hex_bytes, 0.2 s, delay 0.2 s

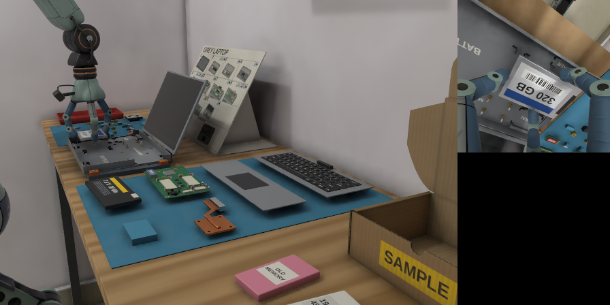R -382 290 1203, 0 100 -1, -45 1 90, 76, tips 0 -45 146, 40 24 146, -41 23 147. Base. Camera 345, 0 28 96, 100 2 0

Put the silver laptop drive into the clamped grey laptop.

800800800800800800915800800800800800800800800800800800800
